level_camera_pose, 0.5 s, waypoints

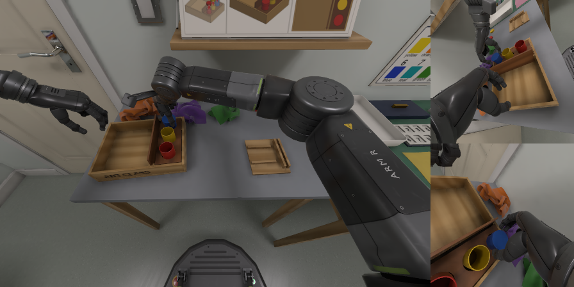R -174 373 411, 1 100 3, -58 -2 82, 55, tips 15 12 125, 23 81 126, 6 81 125, -10 40 66, -21 40 59. L -371 328 315, 0 100 0, -91 0 -42, 35, tips 15 -22 124, 24 -71 125, 6 -72 125, -10 -40 66, -22 -39 59. Base. Head 0 42. Camera 469, 0 79 62, 100 0 0
R457593353501600503442498582055t500500500i500500500m500500500r500500500l500500500 L407582329500600500409500458035t500500500i500500500m500500500r500500500l500500500 B500500500 E500500

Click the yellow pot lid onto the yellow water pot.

R457588352l500499501 Lt500501500
